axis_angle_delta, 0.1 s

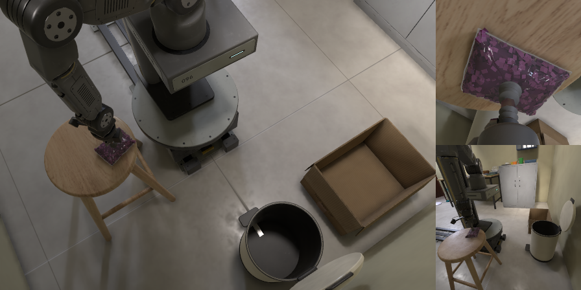R 158 -323 475, 1 -5 -100, -84 55 -3, 0. Camera 680 -253 1472, -33 20 -92, 52 86 0

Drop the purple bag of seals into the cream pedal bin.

position: 0.1 0.1 0.5; rotation: -0.98 0.14 -0.16 0.3
